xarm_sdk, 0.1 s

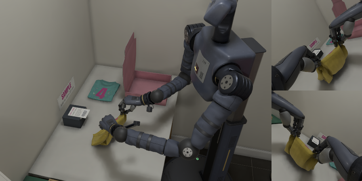R 483 -124 156, 46 -9 -88, 82 -33 46, 0, tips 12 40 124, 22 52 126, 3 55 127, -13 47 122, -28 49 109. L 570 -37 156, 9 -46 -88, -34 82 -47, 0, tips 18 -42 124, 22 -55 127, 2 -47 124, -13 -47 122, -28 -49 109. Base. Camera 639 1026 1264, -15 -76 -63, -98 19 0
right.set_servo_cartesian([483.0, -124.2, 155.6, 152.2, -4.9, 70.4])
right.set_gripper_position(0)
right.move_thumb(12.3, 39.6, 123.7)
right.move_index(22.3, 51.8, 126.2)
right.move_middle(2.6, 55.2, 126.5)
right.move_ring(-12.9, 47.4, 121.7)
right.move_little(-28.0, 48.5, 109.4)
left.set_servo_cartesian([570.4, -36.8, 156.1, -152.1, -4.8, -159.8])
left.set_gripper_position(0)
left.move_thumb(17.8, -42.3, 123.5)
left.move_index(21.7, -54.5, 126.9)
left.move_middle(2.5, -46.8, 123.6)
left.move_ring(-12.8, -46.9, 122.0)
left.move_little(-27.9, -49.2, 109.1)
base.move(0.0, 0.0, 0.0)

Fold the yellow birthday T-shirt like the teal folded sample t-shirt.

right.set_servo_cartesian([466.5, -108.3, 133.0, 152.3, -4.8, 70.4])
right.move_thumb(21.2, 79.2, 101.1)
right.move_index(18.2, 26.7, 113.1)
right.move_middle(5.0, 41.6, 118.5)
right.move_ring(-12.8, 47.0, 121.5)
right.move_little(-27.9, 48.5, 109.4)
left.set_servo_cartesian([554.7, -20.3, 133.7, -152.1, -4.9, -159.8])
left.move_thumb(21.4, -78.7, 101.1)
left.move_index(18.3, -25.4, 112.9)
left.move_middle(4.7, -40.0, 119.2)
left.move_ring(-12.8, -46.8, 121.9)
left.move_little(-27.8, -49.2, 109.1)
base.move(-0.1, 0.0, 0.0)
